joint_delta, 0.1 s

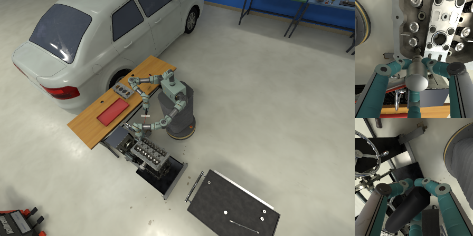R joints 102 33 -108 134 102 -93 -14, 409 -122 899, 25 0 -97, -78 59 -20, 8, tips 0 -10 147, 9 5 147, -9 13 148. L joints 91 21 -80 57 119 -117 -54, 661 191 962, 11 3 -99, 61 78 9, 15, tips 0 24 145, 12 -4 146, -9 -4 145. Torso joints 320. Base. Camera 633 1042 2515, -25 -43 -87, -78 62 -9

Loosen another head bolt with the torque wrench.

R487561527419515510291497i500500500m504476493 L504501491496503511567512t499466479i473522475m529525469 B500500500
